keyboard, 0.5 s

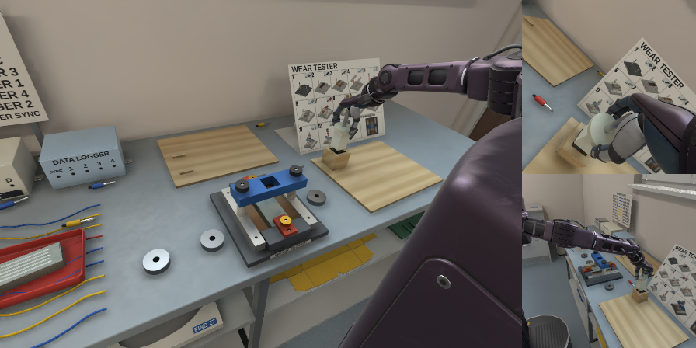R 279 365 729, 0 100 0, -49 0 87, 48, tips 13 9 105, 20 70 105, 5 70 105, -8 34 49, -18 33 44. Base. Camera 514, 4 61 79, 100 -7 0

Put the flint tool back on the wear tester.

> a53 r44 s56 e1 x15 middle 0 1 1
